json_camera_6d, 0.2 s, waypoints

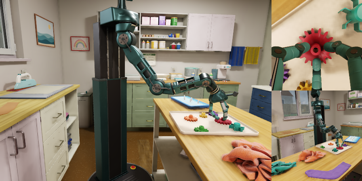R 499 152 937, 24 97 2, -87 22 -44, 32, tips 0 -24 152, 21 12 152, -21 12 152. Base. Camera 351, 2 -98 -19
{"arm": {"position": [0.499, 0.152, 0.937], "rotation": [0.427, -0.090, -0.900, -0.872, 0.224, -0.436], "gripper": 0.032, "thumb": [0.000, -0.024, 0.152], "index": [0.021, 0.012, 0.152], "middle": [-0.021, 0.012, 0.152]}, "base": [0.000, 0.000, 0.000]}

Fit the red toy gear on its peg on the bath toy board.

{"arm": {"position": [0.499, 0.152, 0.937], "rotation": [0.427, -0.090, -0.900, -0.872, 0.224, -0.436], "gripper": 0.032, "thumb": [0.000, -0.024, 0.152], "index": [0.021, 0.013, 0.152], "middle": [-0.021, 0.013, 0.152]}, "base": [0.000, 0.000, 0.000]}
